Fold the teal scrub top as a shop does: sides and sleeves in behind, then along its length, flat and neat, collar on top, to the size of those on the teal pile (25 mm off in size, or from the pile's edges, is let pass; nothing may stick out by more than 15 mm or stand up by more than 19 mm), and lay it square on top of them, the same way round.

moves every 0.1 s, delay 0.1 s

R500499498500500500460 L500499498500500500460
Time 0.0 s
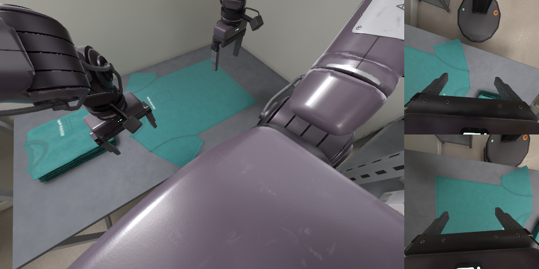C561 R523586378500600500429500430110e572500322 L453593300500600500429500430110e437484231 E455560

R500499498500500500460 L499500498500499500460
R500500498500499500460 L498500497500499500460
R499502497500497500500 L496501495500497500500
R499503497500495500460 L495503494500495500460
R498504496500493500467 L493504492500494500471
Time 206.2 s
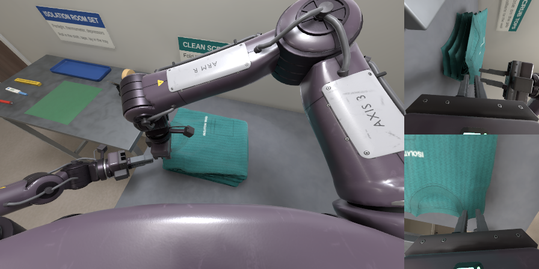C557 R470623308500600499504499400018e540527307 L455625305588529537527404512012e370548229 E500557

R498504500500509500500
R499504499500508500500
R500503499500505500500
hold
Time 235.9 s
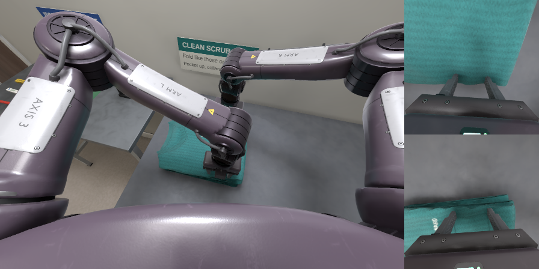C557 R526634352500600500596500474073e578535308 L516634293501600500598499480062e452533311 E500557

R499500499 L499490500499500501540
R499497499 L498483500499500501540
R499493499 L497479500500499500540
R499490498 L496477500500500500536
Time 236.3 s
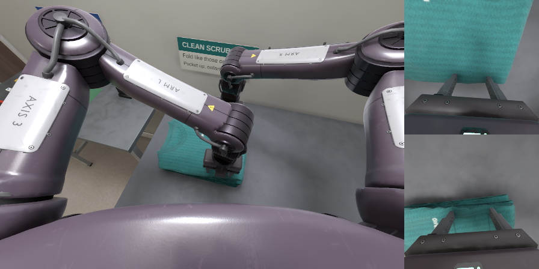C557 R526633352500600499596500474090e578534307 L515630293500600499598500480074e450530310 E500557

R499488498 L489475502500500500500
R499487499 L481475506e475481494
R498486500 L471476510e468471488
R497485499 L464477513e461474486
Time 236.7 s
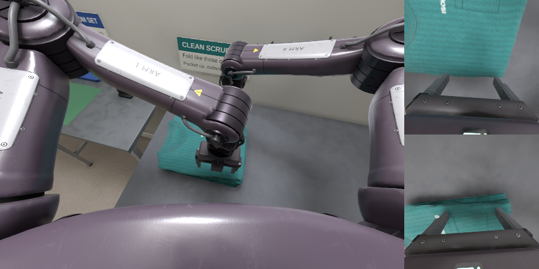C557 R526630351500600500596500474110e578532306 L512621294500600499598500480104e443524308 E500557

R497485499 L460480514e456484486
R496485499e497491498 L459484515
R495484499e494490499 L459487516
R494484499 L459489516
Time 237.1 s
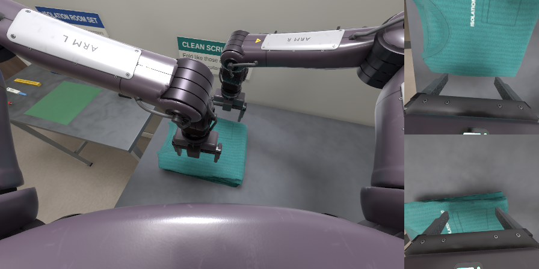C557 R525622352500600500596500474110e578528306 L494610301500600499598500480110e425515302 E500557

R493484499500501500500 L458490516
R493484499 L458491517e467492476
R493485499e491489498 L458493518e472491475
R493486499e489486497 L459494517e473499478
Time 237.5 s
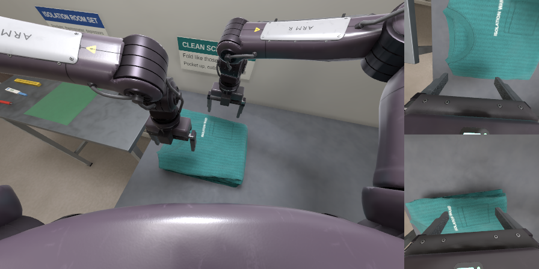C557 R523616352500600500596500473110e577524305 L478607308500600499598499480110e407513293 E500557

R492487499e489489498 L460496516e475505482
R492488499 L462497516e479506484
R493489499 L465498515e483506487
R493490499 L468499514e486506489
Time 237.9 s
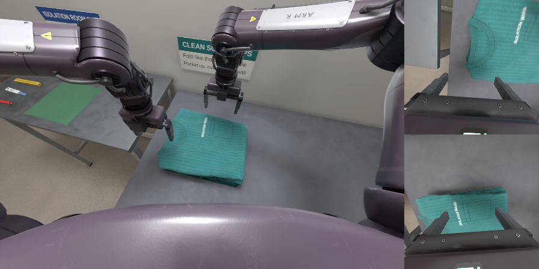C557 R519610352500600500596500473110e573519304 L458604317500600499598499480110e396514283 E500557

R493491498 L472499512
R494492498 L475500510
R495493498 L479499508
R496495498e493495499 L484499506
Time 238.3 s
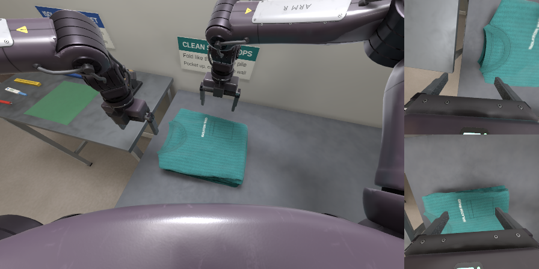C557 R516606352500600500596500473110e571517304 L445604323500600499598500480110e389517278 E500557

R498497499e493494498 L489499504
R499498499e494495498 L494499502
L498499500
R501499499
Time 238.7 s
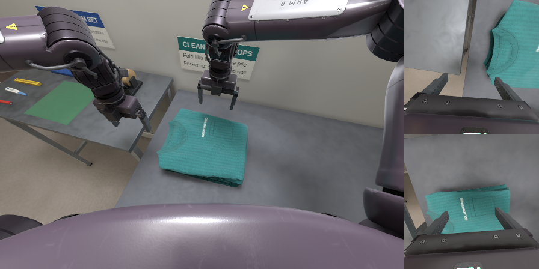C557 R514604352500600500596500473110e569515303 L440604326500600499598500480110e388518276 E500557

hold
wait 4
R502500499 L502499499
L503499499
hold
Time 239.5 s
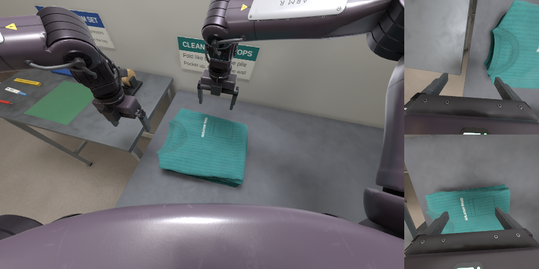C557 R514604352500600500596500473110e568515303 L439604326500600499598500480110e388518276 E500557

hold
hold
R500500500501500500460
R497501502501500500460
R494502505500500500460
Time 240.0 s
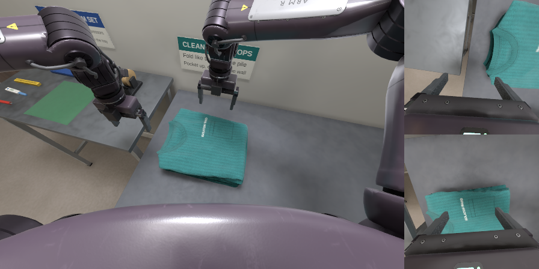C557 R514604352500600500596500473110e568515303 L440604326500600499598500480110e388518276 E500557

R491503508500500500460
R488505511500500500461
R486507513
R485509514
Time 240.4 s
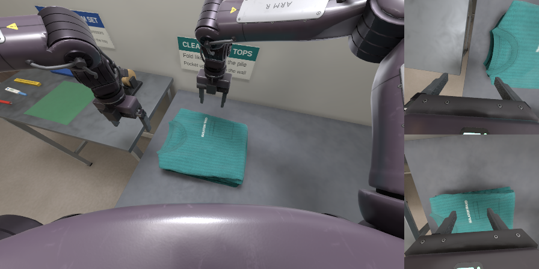C557 R510606356500600500596500473070e562517304 L440604326500600499598500480110e388518276 E500557

R485511514
R485513514
R485515515
R485517515
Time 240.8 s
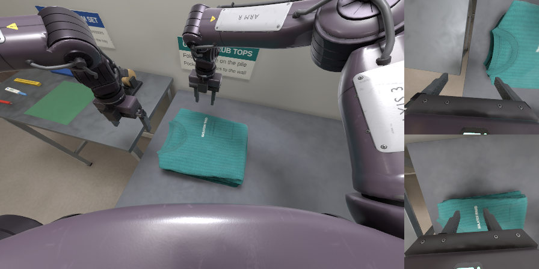C557 R503611363500600500596500473054e551522307 L440604326500600499598500480110e388517276 E500557

R485519514
R487521512
R490521510
R494520507
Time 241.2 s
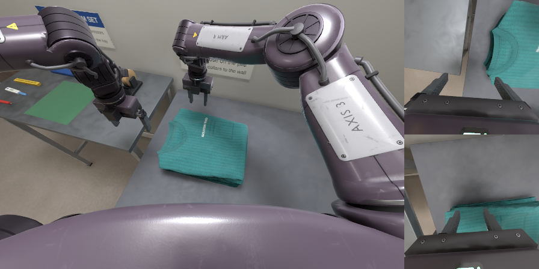C557 R497619369500600500596500473054e538532308 L440604326500600499598500480110e388517276 E500557

R496518503501499501500
R498516501
R500514501
R500511499
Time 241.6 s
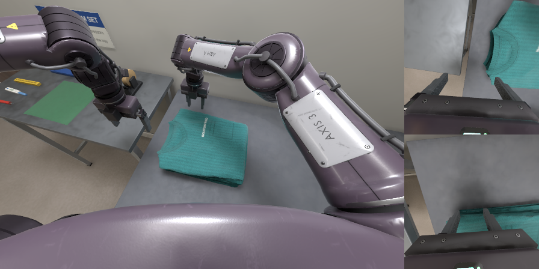C557 R494628372500600500596500474054e533539308 L440604326500600499598500480110e388517276 E500557

R500507498
R501505497
R502504496
R501502495
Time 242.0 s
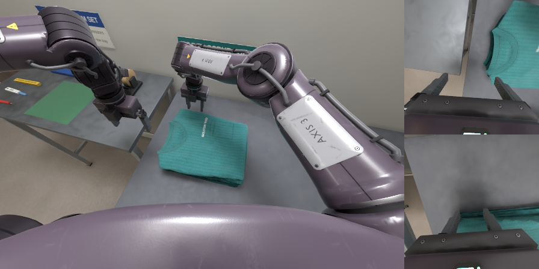C557 R493632373500600500596500474054e532542307 L440604326500600499598500480110e388517276 E500557

R501501494
R500501493
R500501493
R500502493
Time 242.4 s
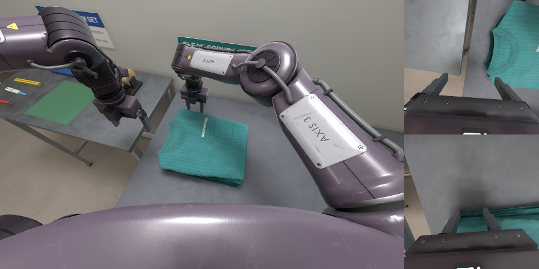C557 R493634371500600500596500474054e533542308 L440604326500600499598500480110e388517276 E500557

R501503494
R501503494
R501502494
R500501493e499507499
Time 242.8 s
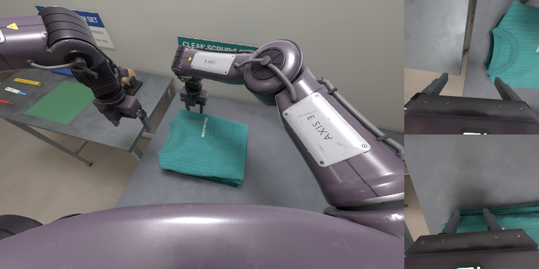C557 R492635369500600500596501474054e535542308 L440604326500600499598500480110e388517276 E500557

R500501493e499506499
R501501494e500503501
R500500494
R500501493
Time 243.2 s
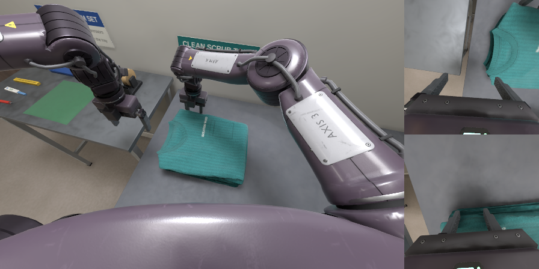C557 R492636367500600501596501474054e536542309 L440604326500600499598500480110e388517276 E500557

hold
R501500495
hold
hold
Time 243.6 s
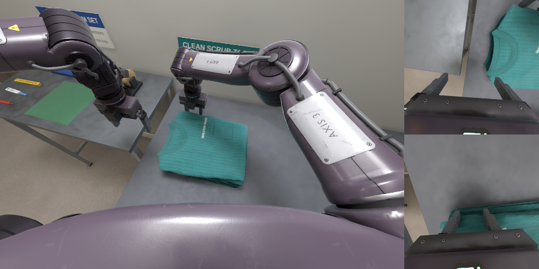C557 R491636366500600501596501474054e537542309 L440605326500600499598500480110e388518276 E500557

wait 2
L502499497501500500460
L504500495501500500460
L507502491500500500460
R501499497 L509503488
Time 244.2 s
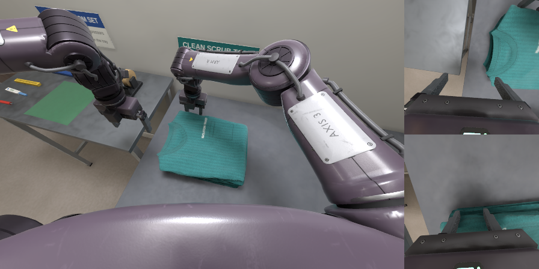C557 R491636366500600501596501474054e537542309 L440605325500600500598500480110e388518276 E500557

L512504485500501501464
L514506483
L516507480500501500500
R502499498 L518508479
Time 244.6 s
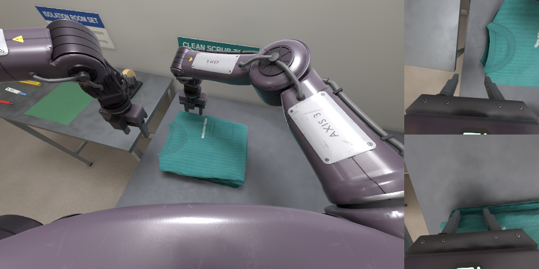C557 R491636366500600501596501474054e537542309 L445607319499600500598501479060e388518277 E500557

L518510478
L519511476500501500500e507499508
R501498498 L521512475e509498510
L521513474e511500513
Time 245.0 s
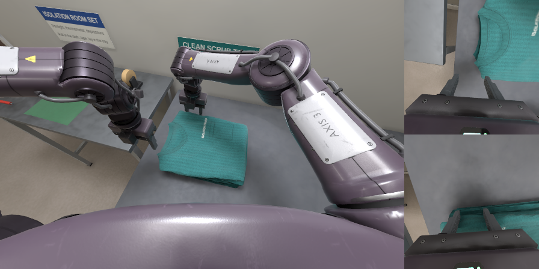C557 R491636366500600501596500474054e537542309 L453611310500600500598500478060e390518280 E500557

L521514474500501500500e513501516
L521515474e515502518
L519516477e516503519
L517517479
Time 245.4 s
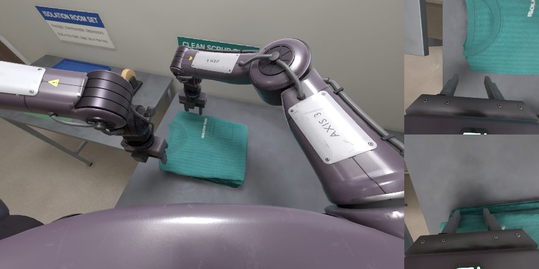C557 R491635366500600500596500474054e537541309 L461618299499600500597501477060e396518286 E500557

R502498498 L515518483500501500500
L513519487
R501499499 L510520490
L508520492
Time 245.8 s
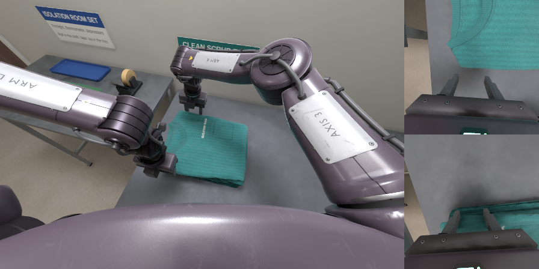C557 R491635366500600500596501474054e537541309 L468626291499600500597501476060e404521295 E500557

L506517495
L505514496
L503510497
L502506498
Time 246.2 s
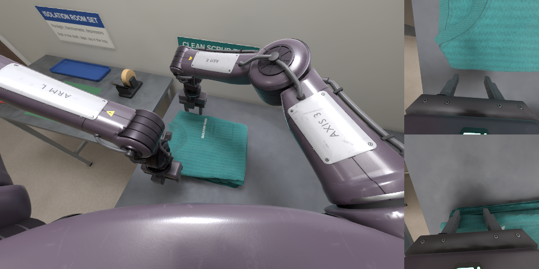C557 R491635366500600500596500474054e537541309 L470634289499600500597501476060e409526300 E500557

L501503498
L501501499501500500500
hold
hold
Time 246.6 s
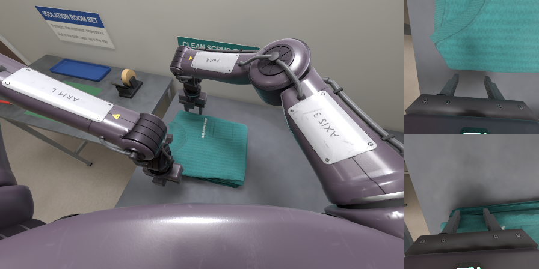C557 R491635366500600500596500474054e537541309 L471636289499600500597501476060e410528301 E500557

hold
L501501500500501500500
R502498498 L501503502499501499500
L502503503
R501498499 L502502503
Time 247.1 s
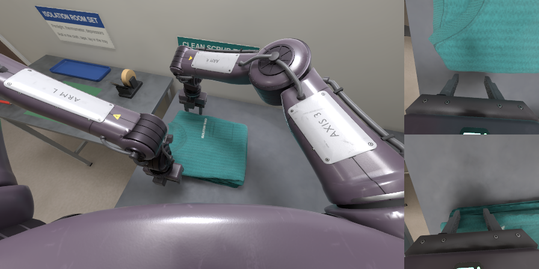C557 R491635366500600500596501474054e537541309 L471637289500600500597500475060e410528301 E500557

L503501503
L503501504e503498501
L503501505
L502500505
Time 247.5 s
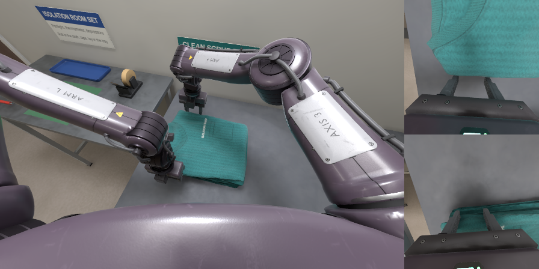C557 R491635366500600500596500474054e537541309 L471638291500600500597499475060e410528302 E500557

L502500504
L502500504
L502500504
L502500503
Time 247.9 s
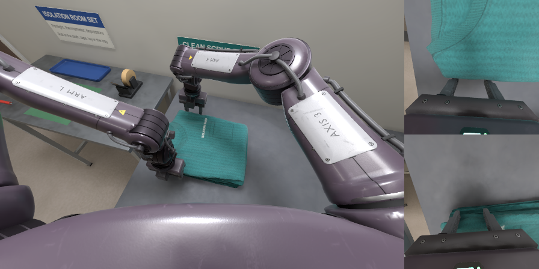C557 R491635366500600500596500474054e537541309 L472638293500600499597499475060e411528302 E500557

L502500502
L502499502
L502499502
hold
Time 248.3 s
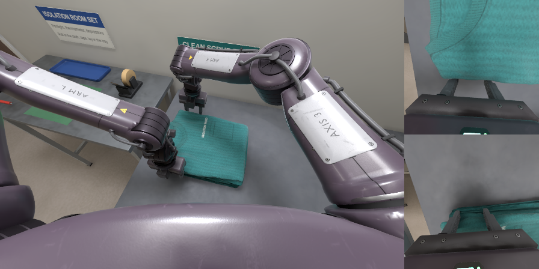C557 R491635366500600500596500474054e537541309 L472638295500600499597499475060e411528302 E500557

hold
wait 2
R502499499 L500500498
R502499501 L500500496
R503499503 L499499493
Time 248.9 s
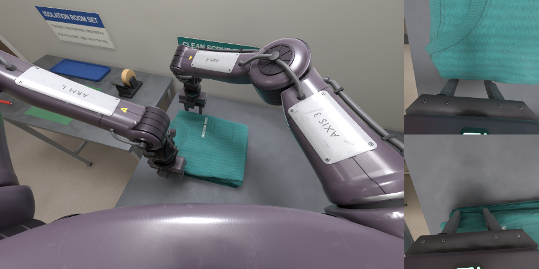C557 R491635366500600500596500474054e537541309 L472638295500600499597499475060e411528302 E500557

R503499504 L498497491
R505496505 L497493491
R506493505 L497488492501499500500
R507491503 L497484495
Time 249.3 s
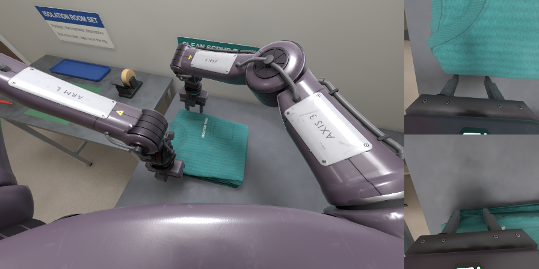C557 R492634369500600500596500474054e535542309 L471637292501600500597499475060e410528301 E500557

R507489501 L496482498
R506486498 L495479500500499501500
R506484496500501500500 L493477501
R507483495 L492476502e484487483
